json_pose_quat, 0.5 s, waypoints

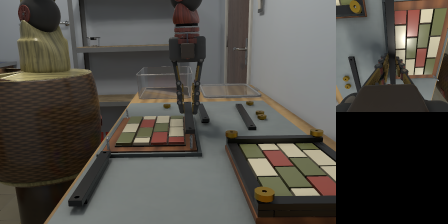R 411 -375 85, 0 -1 -100, -95 31 -1, 20. Camera 140 -1132 268, 26 93 -24, 96 -28 -3
{"arm": {"position": [0.411, -0.375, 0.085], "rotation": [0.000, 0.586, -0.811, 0.004], "gripper": 0.020}}

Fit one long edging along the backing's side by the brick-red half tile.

{"arm": {"position": [0.411, -0.374, 0.080], "gripper": 0.012}}
